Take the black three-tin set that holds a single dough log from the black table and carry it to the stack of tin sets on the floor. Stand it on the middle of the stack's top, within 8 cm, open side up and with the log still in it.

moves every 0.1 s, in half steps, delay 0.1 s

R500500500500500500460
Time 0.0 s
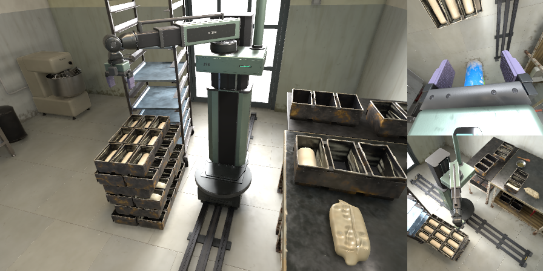C533 R401600516500600500596500473094e423551528

R505500496501496503460
R513500489505490507460
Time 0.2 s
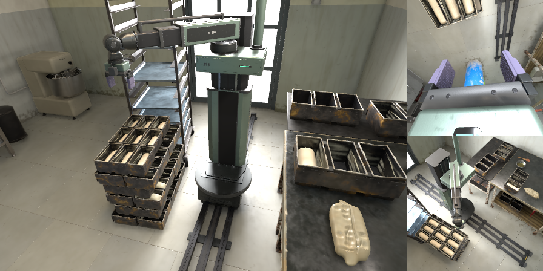C533 R401600516500600500596500473094e423551528

R523498478509482514500
R529496470510474519460
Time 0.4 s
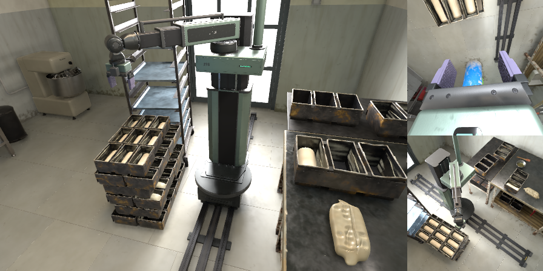C533 R403600514496600503598505478079e425551527

R539494460514464525460
R550490447515456531460
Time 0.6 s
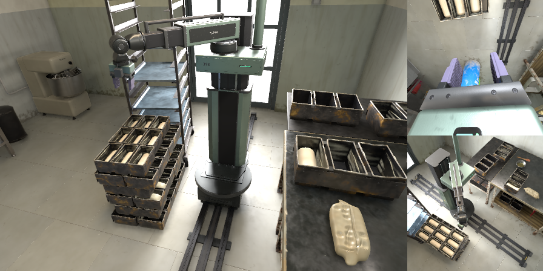C533 R406599511487599506599513490054e431551523

R557484440517450532460
R561480435517448532500
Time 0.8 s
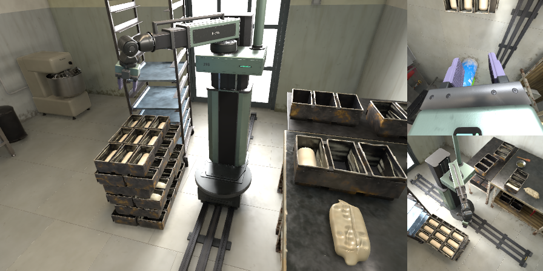C533 R412598504474596509596526509043e441551518

R564478430517446532500
R569476425515444531500
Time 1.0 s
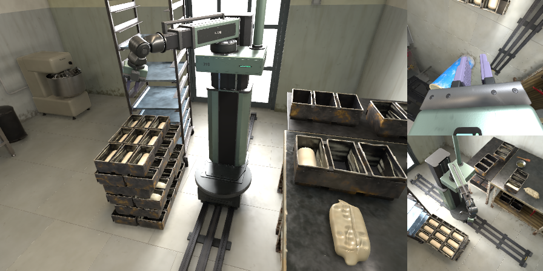C533 R421595495457590508585538536014e459551510

R571476425514446530500
R575476427513448527500
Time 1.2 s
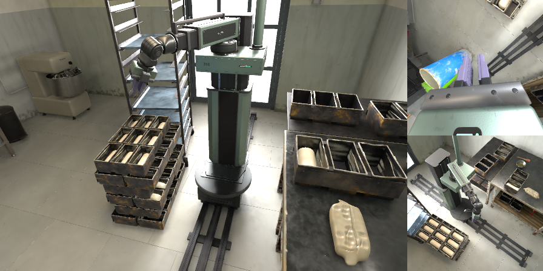C533 R427593489448586504575543551014e464551508

R578476426512450524500
R578476426511450522500
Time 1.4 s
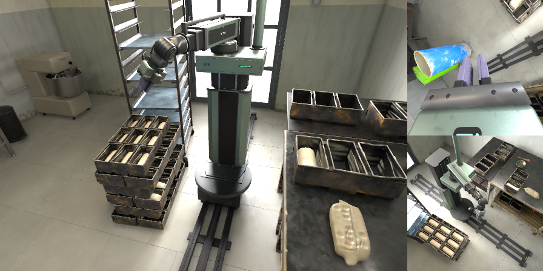C533 R438589479438578495554547570014e480551503

R579478428510452519500
R580480429510456519500
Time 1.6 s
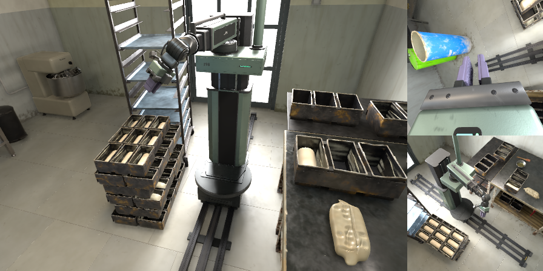C533 R445587473434575489541548578014e485551502

R584482431509458518500
R586484432509458518500
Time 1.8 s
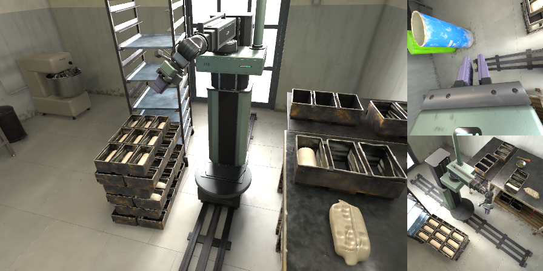C533 R454585465431570481523547585014e493551499

R589486434508460515500
R591486435508462515500
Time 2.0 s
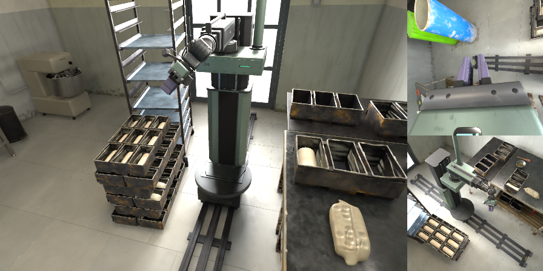C533 R464583458430566472506545589014e502551496

R591486439509462514500
R593488443507464513500
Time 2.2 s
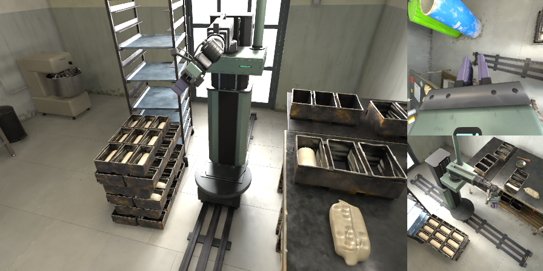C533 R475582451431563464491542590014e510551494

R595490444507466513500
R597492445507466513500
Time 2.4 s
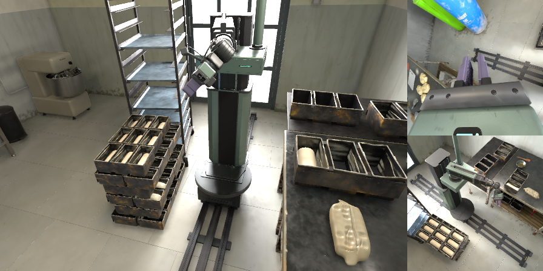C533 R488580443434560455473537589014e521551490

R598494448505468512500
R600494451505468512500
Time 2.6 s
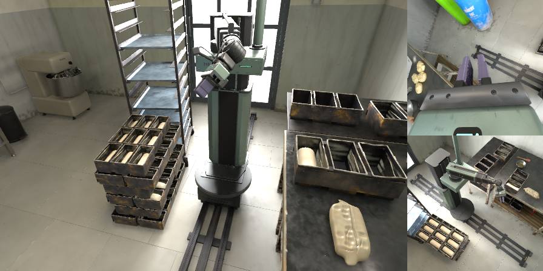C533 R496579439436558450463534586014e525551489

R601494454506470510500
R602494457506472510500
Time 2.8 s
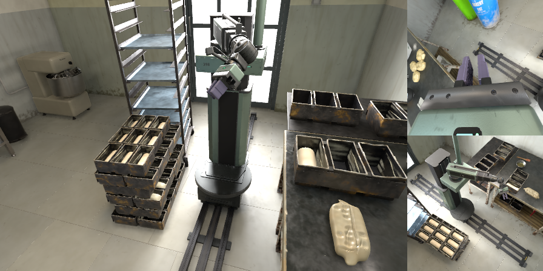C533 R508578434440556443451530582014e533551487

R603496459504472509500
R605498463504472509500
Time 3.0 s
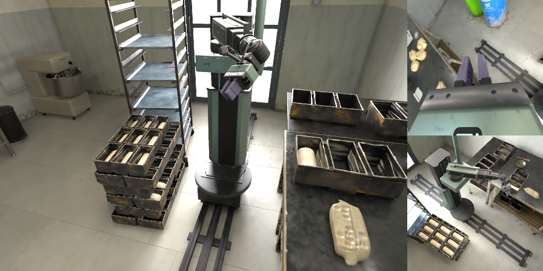C533 R520578430444555438441526577014e540551485

R606498466504474509500
R606498466504474509500
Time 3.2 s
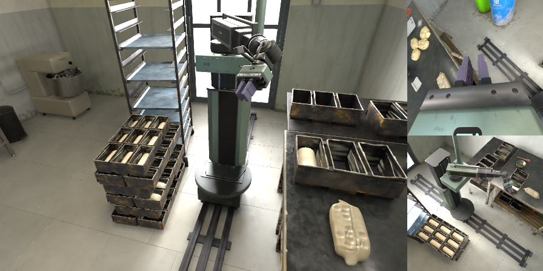C533 R531577426448554434433522571014e548551483

R607500468504474509500
R607500473505476507500
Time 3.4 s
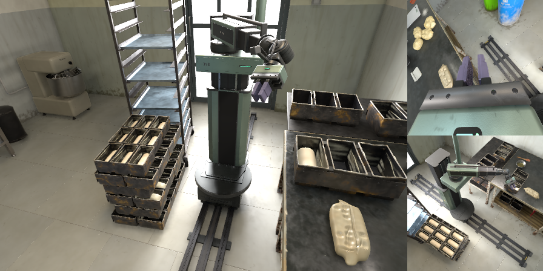C533 R544577423453553430425518564014e556551481

R608500476505476507500
R609500478503478506500
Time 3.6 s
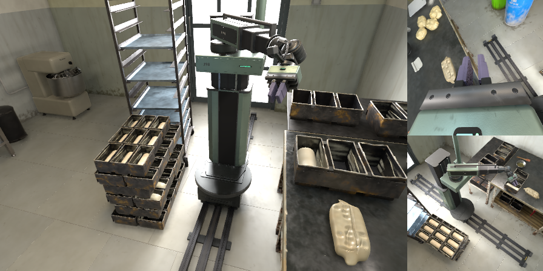C533 R559576420459553426418513555014e569551479

R609502483503478508500
R609502485503478508500
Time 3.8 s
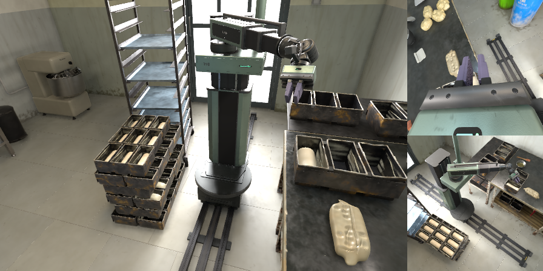C533 R568576418462552424414511550014e573551478

R609500485503478506500
R610500488505480507500
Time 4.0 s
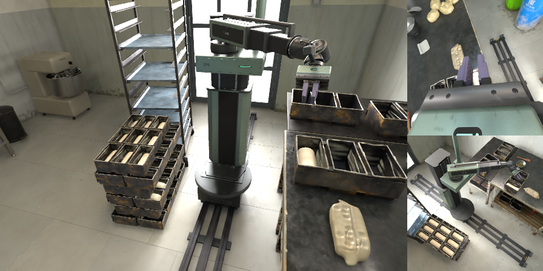C533 R580576417467552421410507542014e582551477

R601502492503482506500
R586502496502484505500
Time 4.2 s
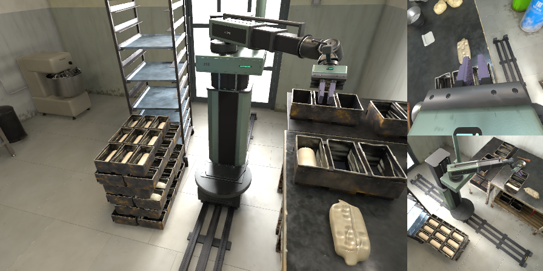C533 R593576416471552420407504536014e591551476

R569500498503486504500
R553502498501490503500
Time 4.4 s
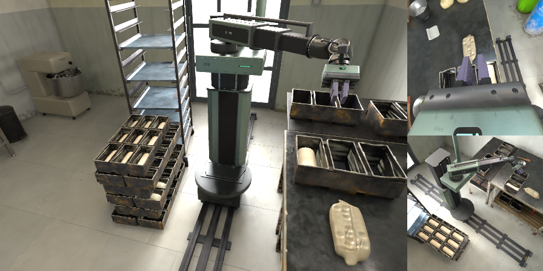C533 R603576416476552418404501529014e600551476

R537502499501494503500
R522500500502496501500
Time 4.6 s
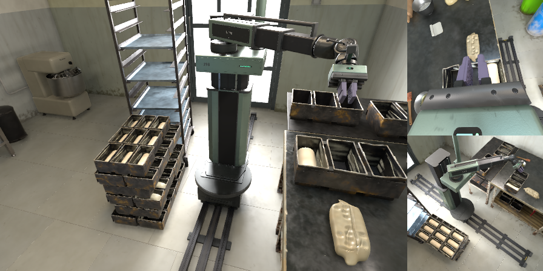C533 R607576416477552418404500527014e602551476

R512500499500498500500
R503500499
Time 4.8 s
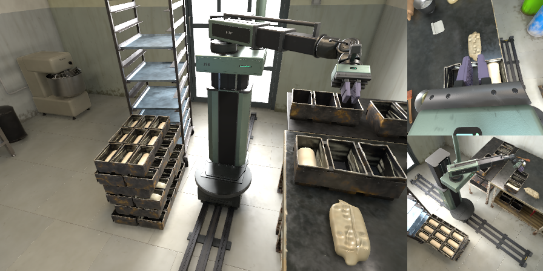C533 R609576416478552418403500526014e604551476

hold
hold
hold
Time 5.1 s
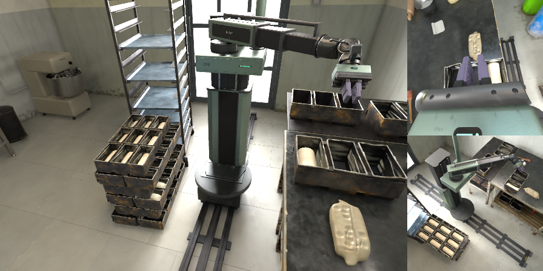C533 R609576416478552418403500526014e605551476

R500504500
R500512500e500512500
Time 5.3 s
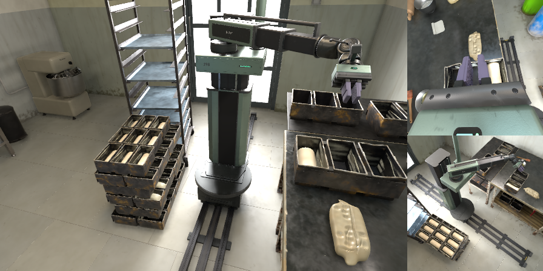C533 R609577416478552418403500526014e605551476

R500524500e500524500
R500536500e498536499
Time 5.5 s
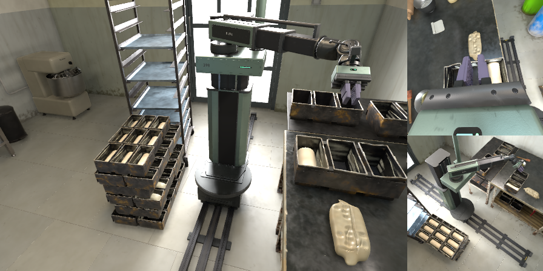C533 R609578416478552418403500526014e605552476

R500546500e498542499
R500554500e499544497
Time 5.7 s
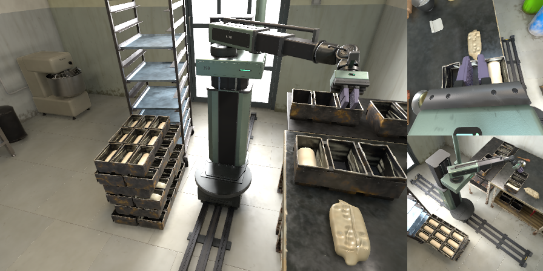C533 R609583416478552418403500526014e605556476

R500556500e497544496
R500554500e499542497
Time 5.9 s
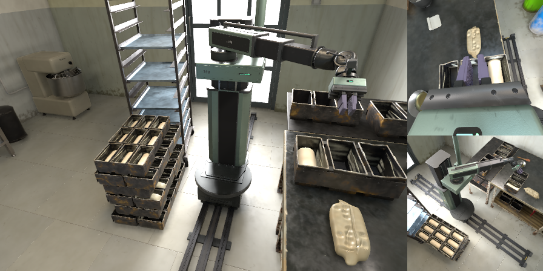C533 R609588416478553418403500526014e605561476

R500550500e498542499
R500552500e498542499
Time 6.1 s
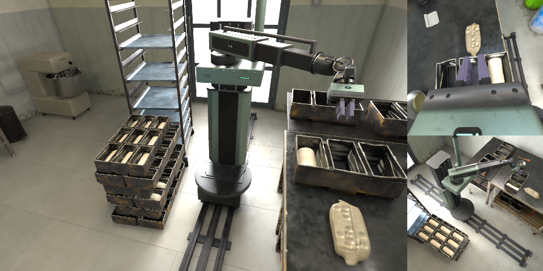C533 R609594416478554419403500526014e605566476

R500550500e498542499
R500548500e500542500
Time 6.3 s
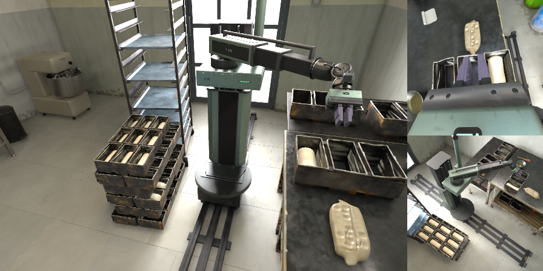C533 R609599416478554419403500526014e605571475

R500550500e500542500
R500550500e498542499
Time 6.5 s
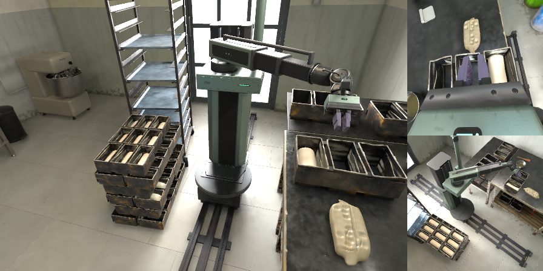C533 R609603416478554419403500526014e605576476

R500550500e498542499
R500550500e498542499
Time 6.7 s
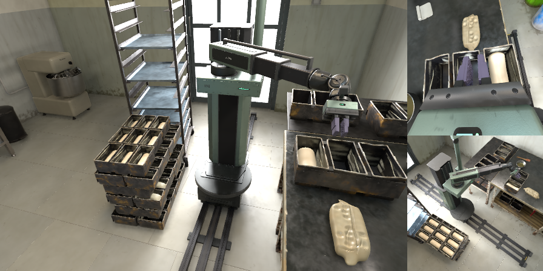C533 R609608416478554419403500526014e605581476

R500550500e500542500
R500546500e500542500
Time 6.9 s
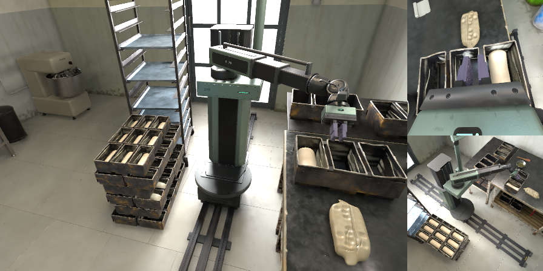C533 R609614416478554419403500526014e605586476

R500540500e499542502
R500528500e499534502
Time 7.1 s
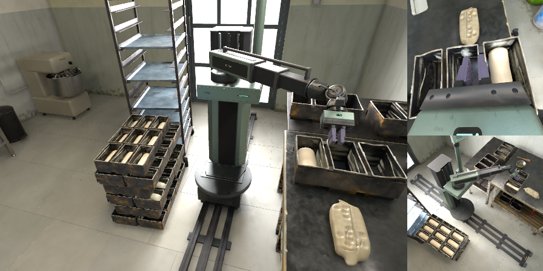C533 R609618416478553418403500526014e605591476

R500514500e499516502
hold
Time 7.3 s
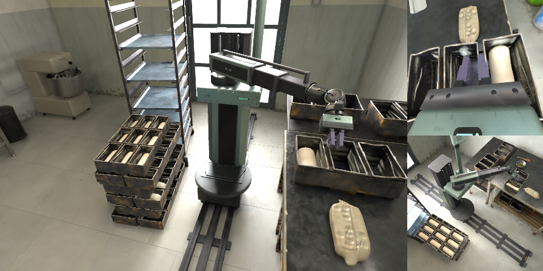C533 R609621416478552418403500526014e605595476

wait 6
R499500502
R500502504
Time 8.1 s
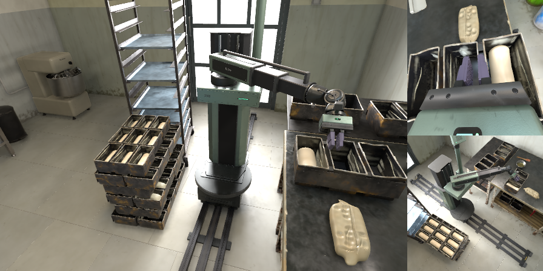C533 R609621416478552418403500526014e605596476

R499506506505500498500
R498514508511500497500
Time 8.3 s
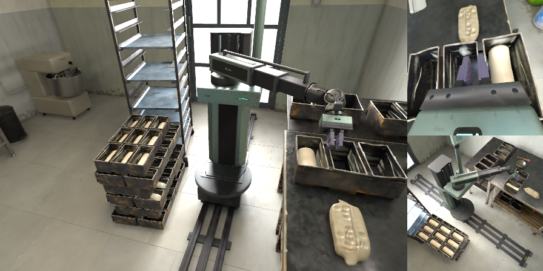C533 R609621417478553418403500526014e604596476

R499526506518500496500
R500534504523500494500
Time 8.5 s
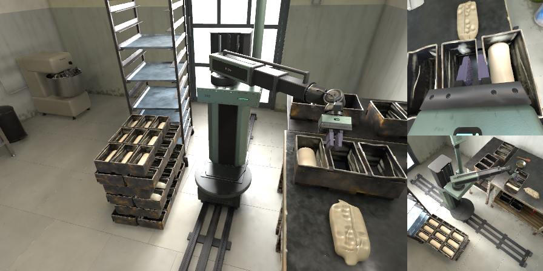C533 R609623417479556420403500526014e604595476

R501530503522500493500
R501522503516500495486
